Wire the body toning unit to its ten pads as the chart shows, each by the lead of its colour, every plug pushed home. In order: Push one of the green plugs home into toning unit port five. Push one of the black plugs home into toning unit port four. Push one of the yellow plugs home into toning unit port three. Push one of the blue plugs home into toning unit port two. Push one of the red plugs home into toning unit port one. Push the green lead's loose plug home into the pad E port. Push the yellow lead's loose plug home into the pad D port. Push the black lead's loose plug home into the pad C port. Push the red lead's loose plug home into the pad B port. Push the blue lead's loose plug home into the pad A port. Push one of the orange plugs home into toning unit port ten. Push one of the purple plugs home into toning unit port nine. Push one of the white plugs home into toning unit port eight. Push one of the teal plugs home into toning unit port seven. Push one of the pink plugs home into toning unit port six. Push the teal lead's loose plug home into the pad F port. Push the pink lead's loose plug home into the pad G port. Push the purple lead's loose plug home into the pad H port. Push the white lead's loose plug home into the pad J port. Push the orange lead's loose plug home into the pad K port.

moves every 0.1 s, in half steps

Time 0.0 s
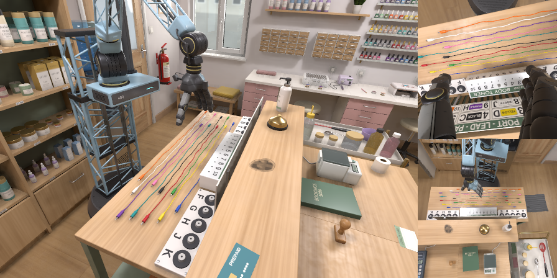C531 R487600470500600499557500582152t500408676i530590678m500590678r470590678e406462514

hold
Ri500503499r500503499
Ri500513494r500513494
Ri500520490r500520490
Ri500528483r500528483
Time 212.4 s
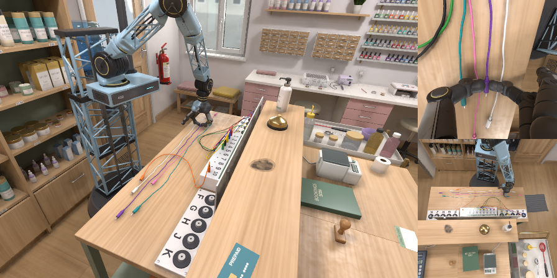C531 R494667566495600502408495538004t500484658i530608670m500511660r470608669e465496522

R500482500t500507496i500495503m500488493r500492505
R507462489500498500500t500508496i500495503m500487493r500493504
R519438470496496502500i500494503r500494503
R535422446492496503500
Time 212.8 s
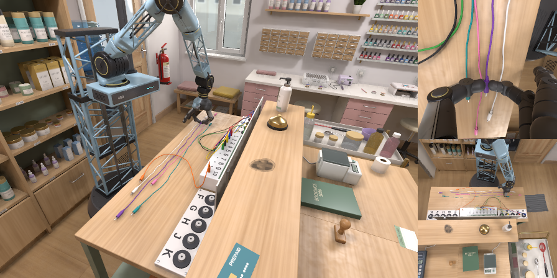C531 R496659564495600501407495537004t500484658i530602673m500511660r470599674e460492519

R545414427488494505500t500508495i500496502r500496501
R550416413484494505500i500496502r500497501
R545422401480492506500
R532432393474490506500
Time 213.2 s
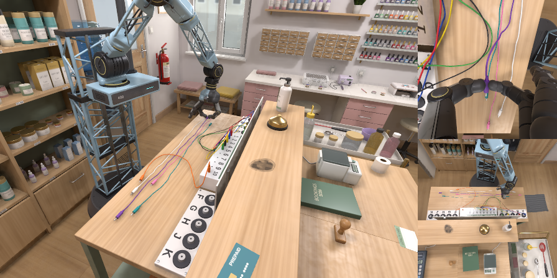C531 R506642547492599490406496533004t500484658i530597675m500511660r470595676e449485513

R519444384466488505500i500497501
R506458377460486504500
R494470374454484504500
R484480373452484505500
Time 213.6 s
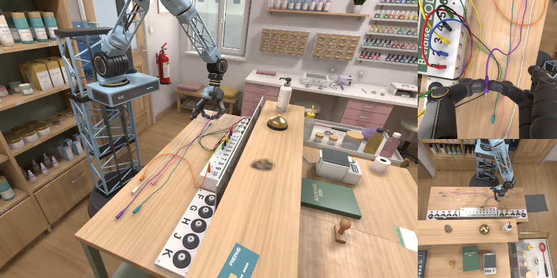C531 R507633521491593465403500524004t500484658i530594677m500511660r470595676e445480517

R478486374450484505500e511496529
R474490374450484505500e518504522
R474494374448482503500e524512518
R472494376448482503500e531520511
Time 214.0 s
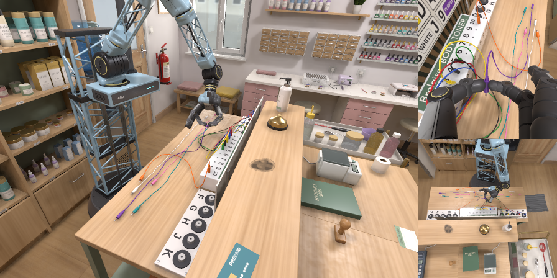C531 R503630494495576436401503512004t500484658i530594677m500511660r470595676e448480521

R472494376450482503500e534528503
R474494374450482503500e540536494
R474496374450482503500e545548486
R479498379450482503500e550558479
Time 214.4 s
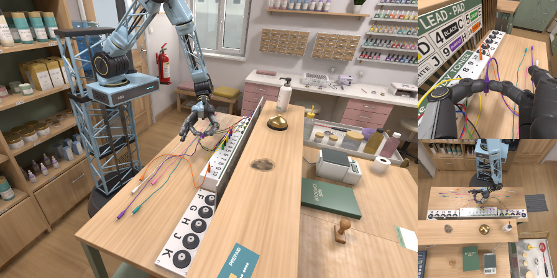C531 R498628468503551414400503498004t500484658i530594676m500511660r470595676e454486519

R485502387452482501500e554568475
R496506398454480498500e557580470
R512512411455476496500e561590470
R530522431459476496500e564598474
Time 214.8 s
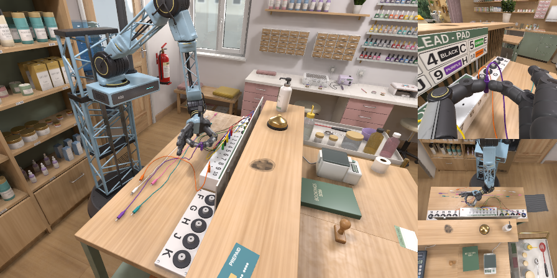C531 R497628448513525404401501487004t500484658i530594676m500511660r470595676e465500513

R544532456467478495500e561600482
R546536480477482494500e549586489
R540534498487490495500
R529526507494496499500
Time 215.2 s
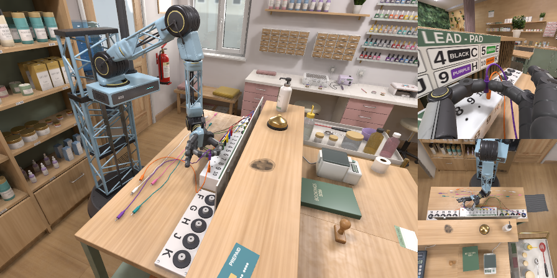C531 R506633439526506404404500474004t500484658i530594676m500511660r470595676e475517511

R521520510
R511512507
R504506504500498500500
hold
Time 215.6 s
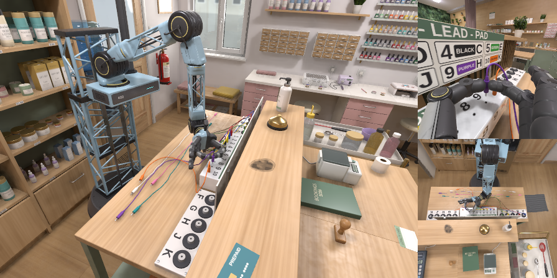C531 R509637441527504404404500473004t500484658i530594676m500511660r470595676e477520512

R500500500
hold
hold
hold
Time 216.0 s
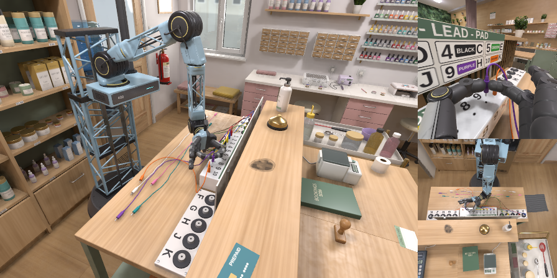C531 R509637441528504404404500472004t500484658i530594676m500511660r470595676e477520512

hold
hold
R498504504t500513493i500502499m500481488r500502499
R497510506t500516490m500476483r500501500
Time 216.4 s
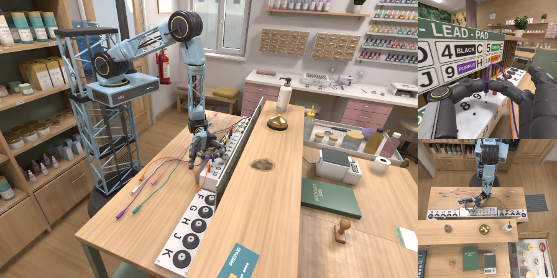C531 R509637441528504404404500472004t500484658i530594676m500511660r470595676e477521512

R497514508500502498500m500475483
R497512506i500499500r500499501
R498510502t500517489i500499500
R500508498
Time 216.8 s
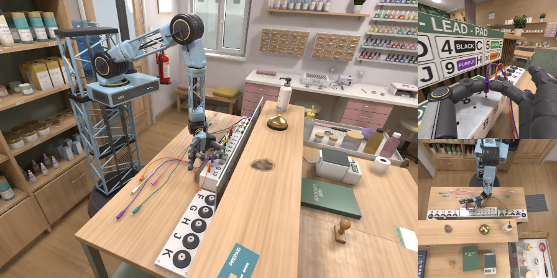C531 R509640443527504404404501473003t500485659i530594676m500511660r470596676e479523512

R501508494
R501508494
R500508496
R500506500
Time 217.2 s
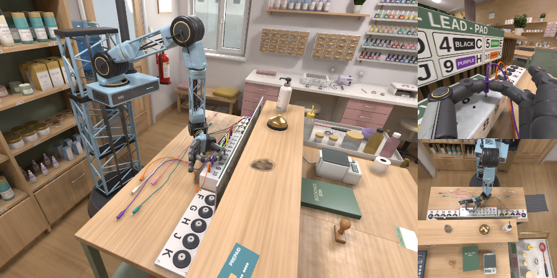C531 R509642441527504404404501473003t500485659i530594676m500511661r470595676e479525512

R498506504
R499508506
R501510506
R500508504m500474482r500499500
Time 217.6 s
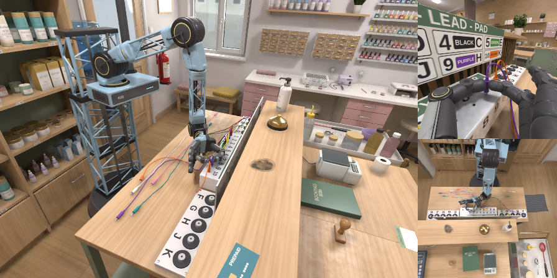C531 R509643442527503404404501473003t500485659i530594676m500512661r470595676e480526512

hold
hold
hold
hold
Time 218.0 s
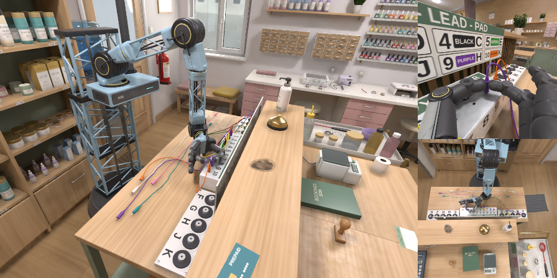C531 R509643442527503404404501473003t500485659i530594676m500512661r470594676e480527512

hold
R500508504e499506492
R500514504
R500518502
R500520504
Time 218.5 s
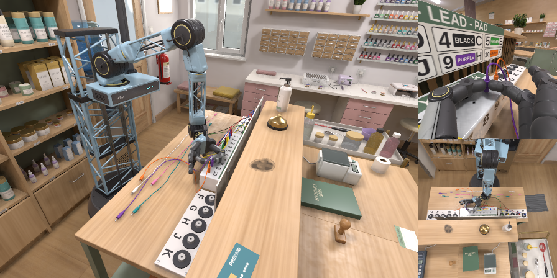C531 R509644442527503404404501473003t500485659i530594676m500512661r470594676e480528511

R500522504
R500522502
R500520504
R500522504
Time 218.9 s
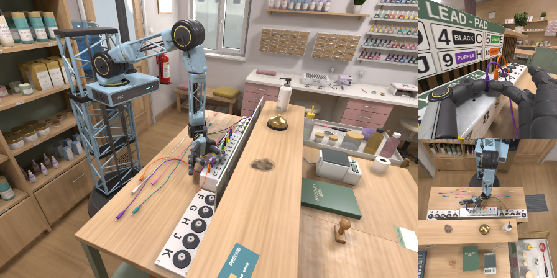C531 R509646442527504404404501473003t500485659i530594676m500512661r470594676e480529511

hold
hold
hold
R500506502t500515490i500503499m500476484r500503499
R500498502t500507495i500515493m500487491r500515492
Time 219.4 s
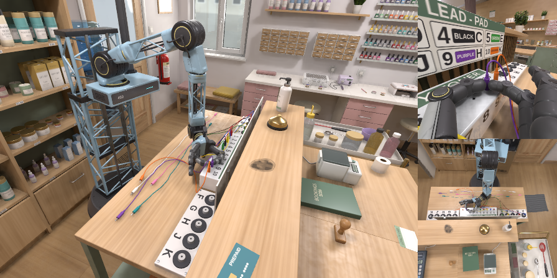C531 R509646442528504404404501472003t500485659i530595676m500512661r470594676e480529511

Rt500498498i500519490m500502497r500521487
Rt500494499i500521487m500507499r500523485
R500498502t500494499i500515489m500508499r500518487
Rt500494500i500511491
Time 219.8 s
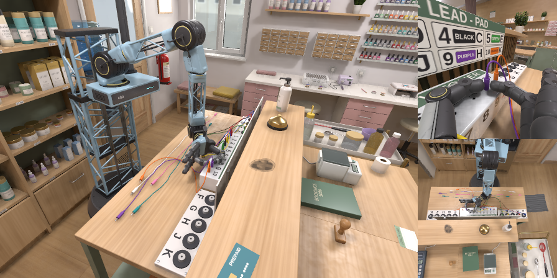C531 R509646442528504404404501472010t500482658i530617664m500515660r470618663e480529511

Rt500496500m500502500
Rt500497500i500505496
R500500502
R499494510t500499500
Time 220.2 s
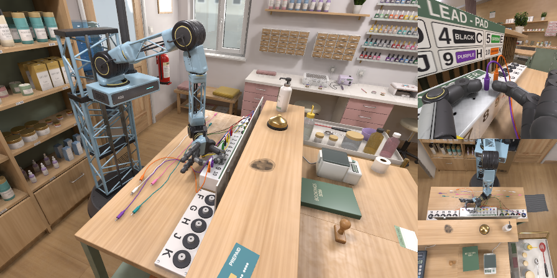C531 R509646442528504404404501472018t500477658i530624658m500519660r470624657e481529511

R496488518
R493482531t500501500e497482510
R490474543502502502500e491468515
R488452565510508503500e479430530
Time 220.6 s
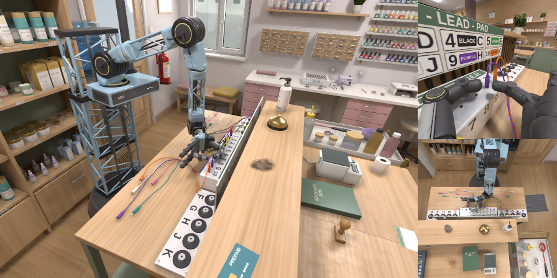C531 R508643447527504404404500473018t500477657i530625657m500519660r470624657e480525514

R488432587518512504500t500501500e462396542
R491426601526516504500t500501501e448382545
R494436605532520503500e440386544
R497452615538522500500t500501500i500499501m500499500e439398540
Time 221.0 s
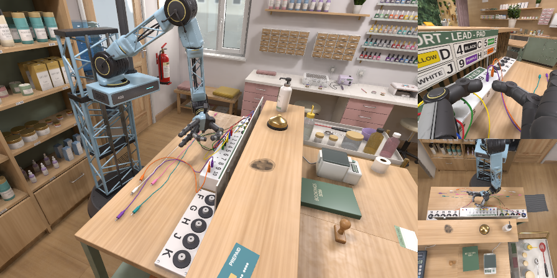C531 R505631465519519404402501481017t500479658i530625657m500519660r470624657e470502523

R500466627540522500500t500504498i500496504m500494498r500497503e443416535
R500482633544522498500t500500499i500499500m500500501r500500499
R500494633544524496500t500503498i500498501m500496498r500498502
R500502633546524494500t500500501i500502498m500502501r500501499
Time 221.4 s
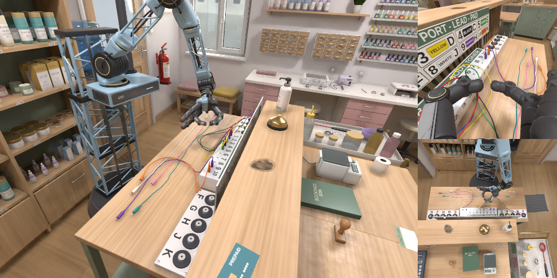C531 R504625495504548413400506499012t500480657i530622659m500516659r470622660e460488530

R503506634546524494500r500504496e471468507
R500506633546522494500r500503497e474476498
R500508631546522494500r500503497e477482494
R500508631546522494500r500504496e481486492
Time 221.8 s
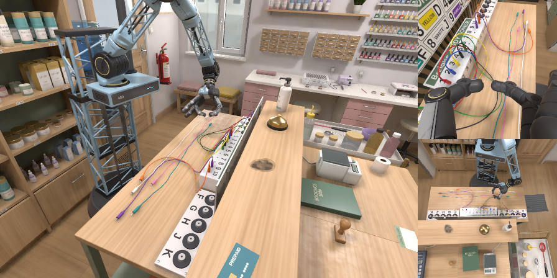C531 R504627520496570429401509514013t500480658i530625657m500517660r470622660e455482531

R500508633546522494500e485490489
R502508632546522494500e489494485
R500510631546524494500e492498481
R500512631546522494500r500503497e496504478
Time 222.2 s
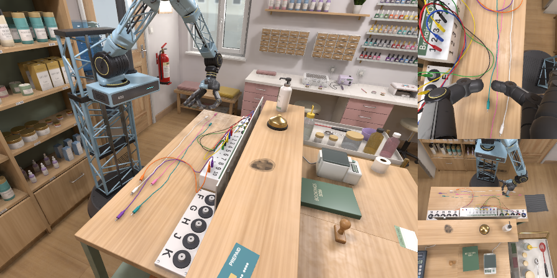C531 R503629551490590457406506534014t500480658i530625657m500517660r470622660e453481530

R500518629545522492500e504510476
R502530624543520492500
R503544618539520492500
R506558604531518493500
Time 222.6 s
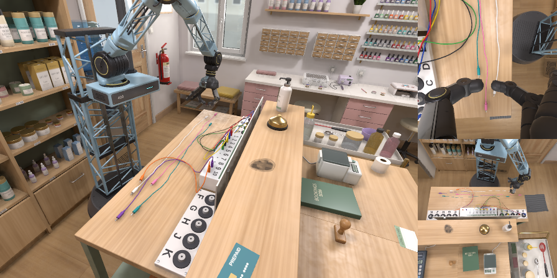C531 R503634574491598482411500546014t500480658i530625657m500517660r470621660e456485527

R506566590526514494500r500503497
R505570570520510494500
R505570554514508495500
R504560540510506497500r500503497
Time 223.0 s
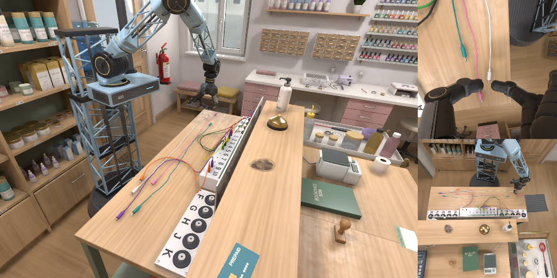C531 R504647592494600498416496554014t500480658i530625657m500517660r470620661e466494531

R503546528508504497500
R501526514r500503497
R500508504502502498500r500503497
Rr500503497
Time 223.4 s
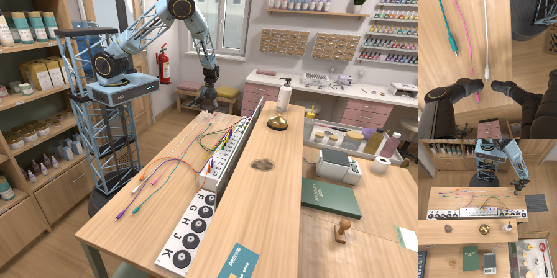C531 R505655597495600502417494556014t500480658i530625657m500517660r470618662e470498533

Rr500507494
hold
Rr500508493
Rr500503497
